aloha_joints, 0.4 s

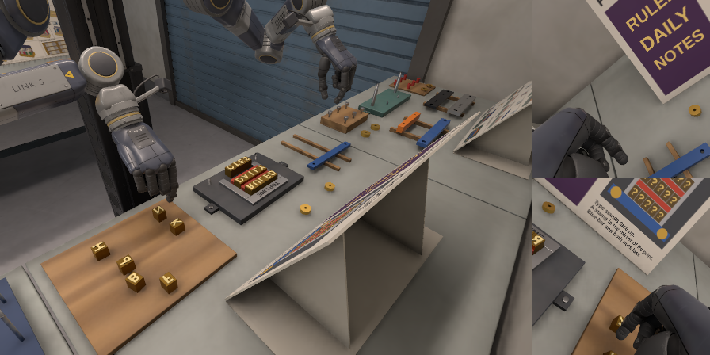R joints 54 62 -119 138 14 -93 89, 322 -123 920, 0 1 -100, 100 -1 0, 15, tips 15 26 124, 15 68 125, 6 43 74, -10 40 66, -21 39 60. L joints 86 58 -69 123 56 -89 20, 410 324 1024, 0 0 -100, -100 1 0, 10, tips 15 -29 124, 15 -64 125, 6 -43 74, -10 -40 66, -21 -39 60. Torso joints 606. Base. Camera 771 -351 1305, -51 62 -59, 75 66 5
[1.504, 1.017, -1.200, 2.150, 0.983, -1.547, 0.356, 0.10, 0.015, -0.029, 0.124, 0.015, -0.064, 0.125, 0.006, -0.043, 0.074, -0.010, -0.040, 0.066, -0.021, -0.039, 0.060, 0.938, 1.082, -2.070, 2.414, 0.243, -1.629, 1.545, 0.15, 0.015, 0.026, 0.124, 0.015, 0.068, 0.125, 0.006, 0.043, 0.074, -0.010, 0.040, 0.066, -0.021, 0.039, 0.060, 0.606, 0.000, 0.000, 0.000]

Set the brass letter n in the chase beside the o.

[1.504, 1.016, -1.203, 2.148, 0.979, -1.545, 0.356, 0.10, 0.015, -0.028, 0.124, 0.015, -0.064, 0.125, 0.006, -0.043, 0.075, -0.010, -0.041, 0.065, -0.021, -0.039, 0.060, 1.050, 1.121, -2.180, 2.401, 0.188, -1.511, 1.543, 0.15, 0.016, 0.026, 0.124, 0.015, 0.067, 0.125, 0.006, 0.043, 0.074, -0.010, 0.040, 0.066, -0.021, 0.039, 0.060, 0.606, 0.000, 0.000, 0.000]
